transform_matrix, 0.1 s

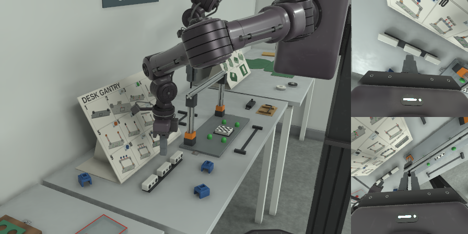R 415 91 1054, 0 0 -100, -50 -87 0, 8. L 396 327 873, 0 -1 -100, 34 -94 0, 0. Base. Camera -75 1174 1399, 42 -82 -39, -89 -46 2
right matrix: 0.867 -0.499 0.003 0.415 -0.499 -0.867 -0.002 0.091 0.003 0.001 -1.000 1.054; gripper: 0.008
left matrix: 0.939 0.343 -0.003 0.396 0.343 -0.939 -0.006 0.327 -0.005 0.004 -1.000 0.873; gripper: 0.000
base: 0.000 0.000 0.000

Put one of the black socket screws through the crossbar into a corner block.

right matrix: 0.867 -0.499 0.002 0.414 -0.499 -0.867 0.002 0.091 0.001 -0.003 -1.000 1.053; gripper: 0.000
left matrix: 0.939 0.343 -0.003 0.396 0.343 -0.939 -0.005 0.327 -0.005 0.003 -1.000 0.872
